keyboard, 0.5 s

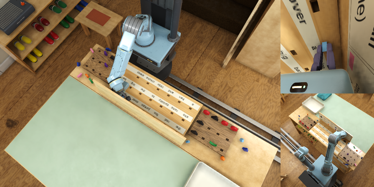R -206 1323 508, 7 98 -19, -56 -12 -82, 11. Base. Camera 1342, -6 93 37, 100 6 0

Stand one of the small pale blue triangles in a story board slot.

> r1 z11
